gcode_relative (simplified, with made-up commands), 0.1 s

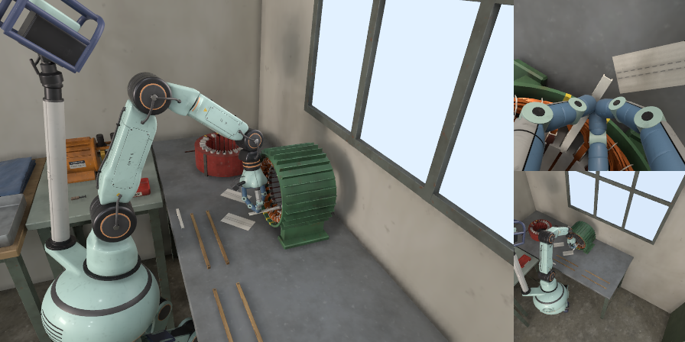R 359 -234 80, -6 -20 -98, 57 80 -20, 0, tips 0 -12 145, 3 2 144, -8 3 146. Base. Camera -467 -828 810, 70 51 -50, 60 -80 2

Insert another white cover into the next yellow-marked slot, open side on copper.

G91 G1 X4.4 Y-2.9 Z-0.3 A-0.8 B-1.2 C0.2 S0.0
